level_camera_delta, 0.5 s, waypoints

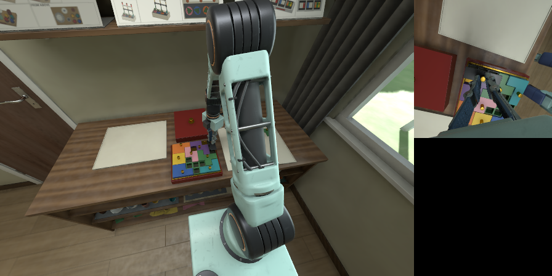R 29 609 501, 0 100 0, 66 0 -75, 14. Base. Camera 734, 0 77 64, 100 0 0

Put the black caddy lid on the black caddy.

R498512500500501501486 B500500500
